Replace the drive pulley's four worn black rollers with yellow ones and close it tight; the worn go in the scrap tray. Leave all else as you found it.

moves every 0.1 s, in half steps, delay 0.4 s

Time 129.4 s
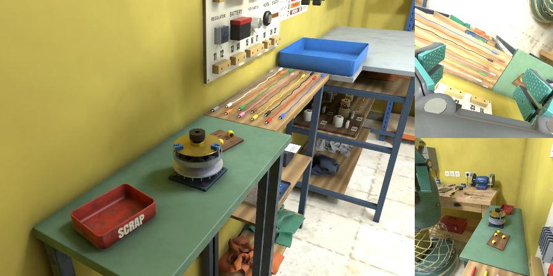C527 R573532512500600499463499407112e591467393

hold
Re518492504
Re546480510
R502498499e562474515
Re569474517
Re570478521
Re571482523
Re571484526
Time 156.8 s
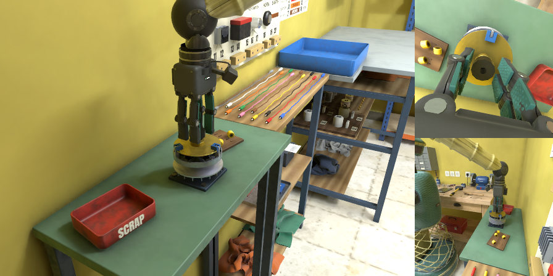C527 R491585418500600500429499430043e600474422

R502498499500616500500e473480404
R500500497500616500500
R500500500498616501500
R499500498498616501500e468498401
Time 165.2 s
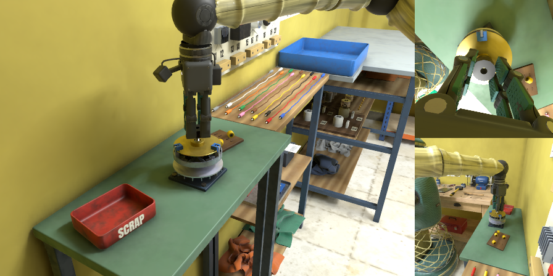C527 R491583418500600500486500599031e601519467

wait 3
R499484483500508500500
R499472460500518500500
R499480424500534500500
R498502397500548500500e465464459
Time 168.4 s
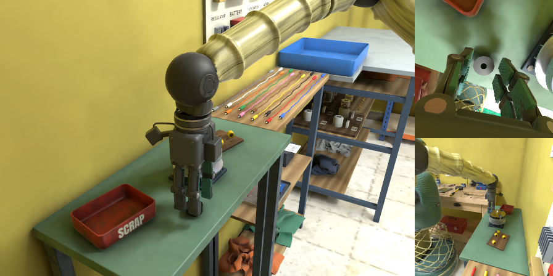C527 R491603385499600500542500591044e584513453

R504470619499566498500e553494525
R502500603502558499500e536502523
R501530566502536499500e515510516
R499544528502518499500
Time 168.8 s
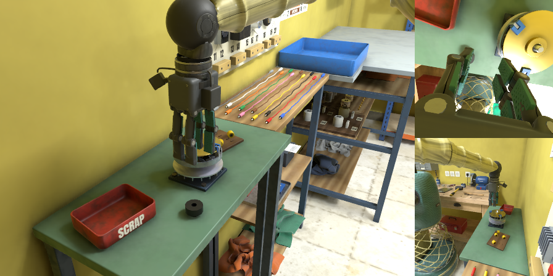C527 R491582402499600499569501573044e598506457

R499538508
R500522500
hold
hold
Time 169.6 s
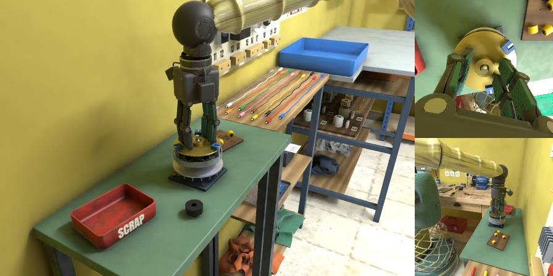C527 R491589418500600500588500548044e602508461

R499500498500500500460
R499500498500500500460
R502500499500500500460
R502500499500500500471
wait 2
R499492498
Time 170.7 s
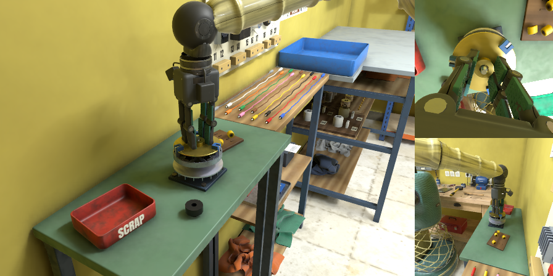C527 R491589418500600500588500548028e602508460

R499478424
R497504406
R496516401
R497532408e460494468
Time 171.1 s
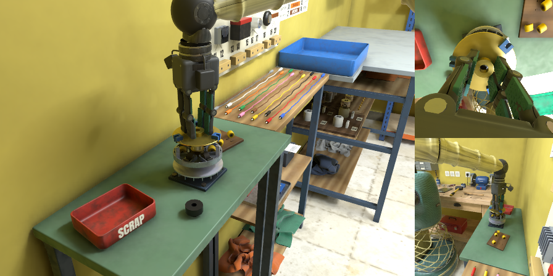C527 R491581416500600500588500548028e603505459

R498554423
R497570444
R498576466
R501566482
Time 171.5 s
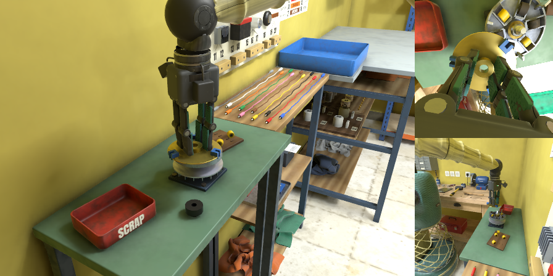C527 R491584393500600501588500548028e594500450

R502546493e485520507
R500528500
R500520500
R500512500
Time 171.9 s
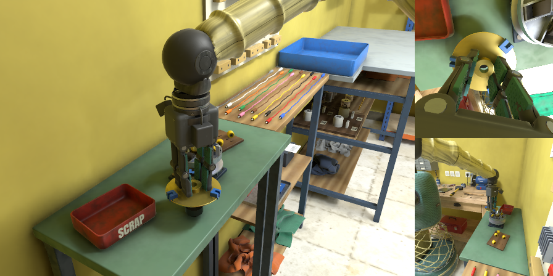C527 R490599385500600500588500548028e586503447

R500504500
hold
hold
R500502500500500500512
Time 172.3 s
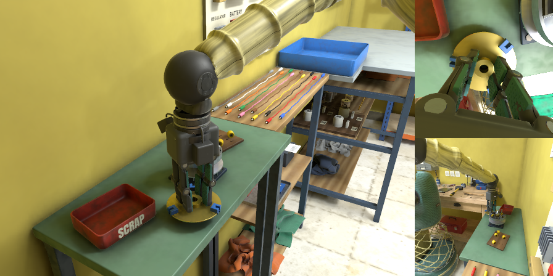C527 R490604385500600500588500548028e585505448

hold
hold
hold
R500486500
R500466500
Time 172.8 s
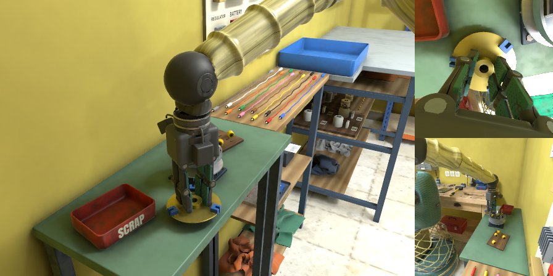C527 R490604385500600500588500548032e585506448

R502440506499500498500
R505416519496500498500e533486512
R509412541492500496500e544498529
R515426567487498493500
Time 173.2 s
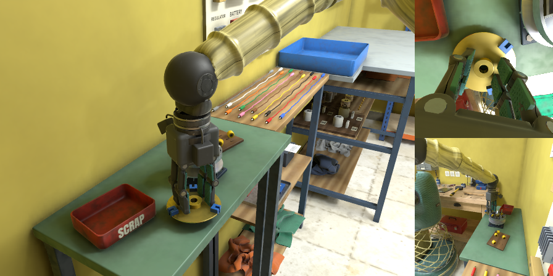C527 R490604385500600500588500548040e585505448

R516450584483498491500
R516472594480498488500
R516498579484498490500
R512524544492500493500e514534530
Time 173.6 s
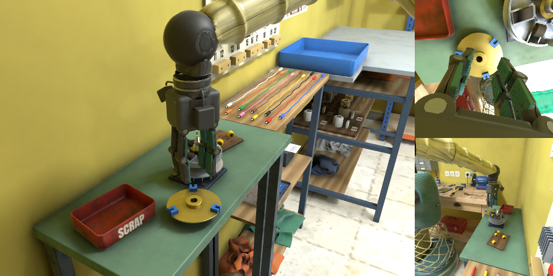C527 R491587389501600497588501548040e592502451

R507528515496500495500e501524517
R501514502
hold
hold
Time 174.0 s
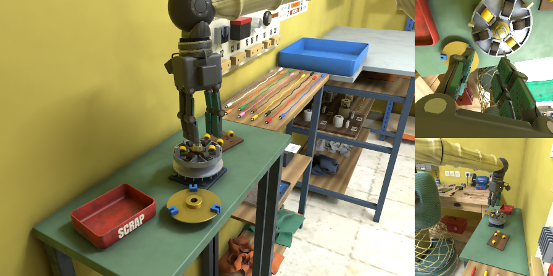C527 R495581409509598483587501549040e602511463

R500500500500500500477
hold
hold
hold
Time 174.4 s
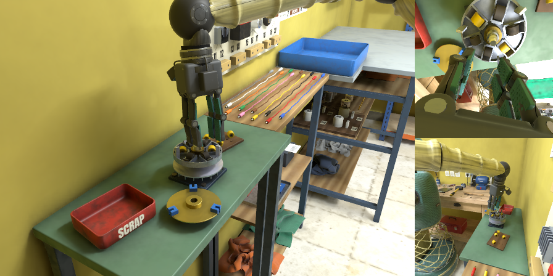C527 R496584410510598482587500549040e602512463

R500508497501498502500
R505522496501494502500
R506530495500492500500
R506528495500494500500
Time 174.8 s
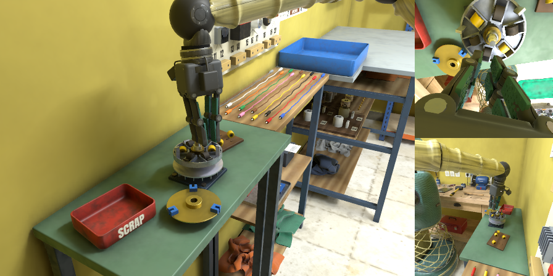C527 R496584410510598482587500549017e602512463

R505522496500496500500
R503518495
R500514497
hold
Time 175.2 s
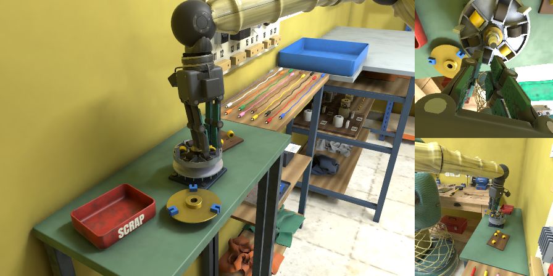C527 R497588410510598482585501552017e601513464

hold
hold
hold
R500500497500500500483
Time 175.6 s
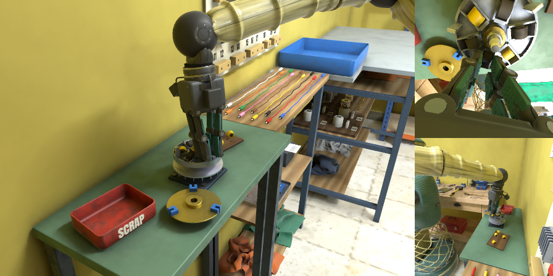C527 R497593409511598482584501554017e601515465

hold
hold
hold
R500498500
R498484504
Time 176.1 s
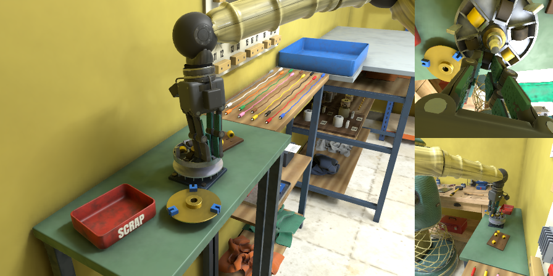C527 R497593409511598482584501554014e601515465

R495462507
R482440499500508500500e496482485
R462426487502522499500e481472472
R436444467502540499500
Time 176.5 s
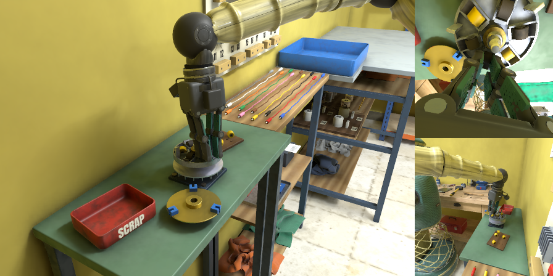C527 R497593409511598482584501554013e601515465

R416476442500558500500
R404500430500566500500
R402506427500570503500
R406520429500568503500e434484432
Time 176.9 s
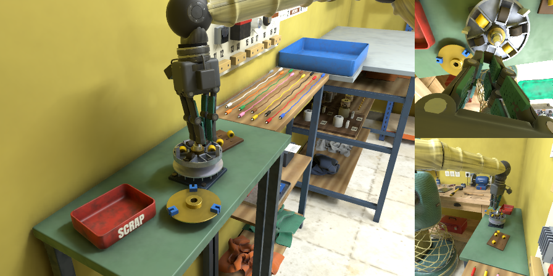C527 R491579408509598481590500543013e597508458

R410536434500566503500
R424566448500554503500
R446588461500538503500
R473588478500522503500
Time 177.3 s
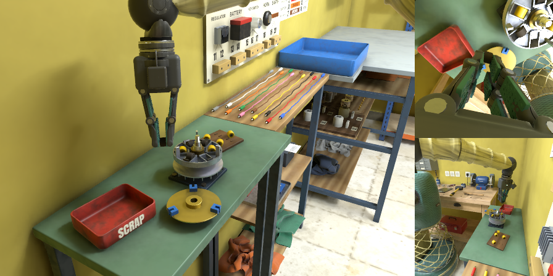C527 R473578395501598480600499502013e585503446

R488572491500510503500
R497554500e486524508
R500544500
R500528500
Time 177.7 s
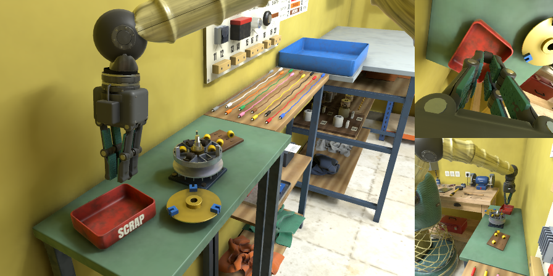C527 R457591384493598481593500463013e571504433

R502510499
hold
hold
hold
